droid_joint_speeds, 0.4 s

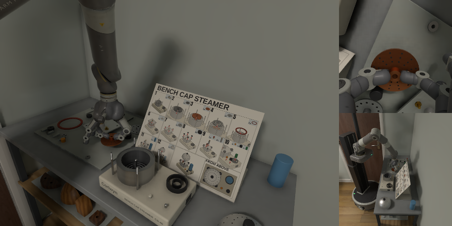R joints 9 50 38 116 -67 40 -82, 493 190 853, 0 0 -100, -78 62 0, 14, tips 0 -21 157, 30 94 177, 0 17 159, -30 94 176. Torso joints 833. Base. Camera 282 -511 1342, 51 73 -45, 84 -54 7

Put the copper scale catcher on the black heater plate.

[0.35, -0.33, 0.24, 0.14, 0.28, 0.18, -0.32, 1.00, 0.000, 0.000, 0.000, 0.000, 0.000, 0.000, 0.000, 0.000, 0.000, 0.000, 0.000, 0.000, 0.000, 0.000, 0.000, 0.000]
